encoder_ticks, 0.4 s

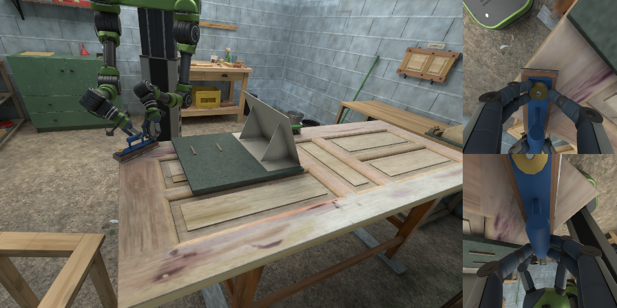R joints -17 35 66 50 -87 155, 567 79 888, -50 29 -82, -51 -86 0, 19, tips 0 -17 143, 12 20 146, -12 17 144. L joints -22 2 115 -38 -97 -107, 498 119 853, 15 -9 -98, 52 85 0, 24, tips 0 20 146, 12 -20 147, -12 -21 146. Torso joints 584. Base. Camera 1484 500 1373, -86 4 -51, -2 99 10
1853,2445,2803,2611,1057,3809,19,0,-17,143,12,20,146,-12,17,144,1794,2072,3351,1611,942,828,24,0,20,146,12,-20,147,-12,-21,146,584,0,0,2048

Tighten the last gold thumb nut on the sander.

1853,2439,2795,2609,1066,3798,4,0,9,130,12,-4,136,-12,-2,137,1869,2034,3395,1840,1137,458,4,0,-5,133,12,0,138,-12,-1,138,583,0,0,2048
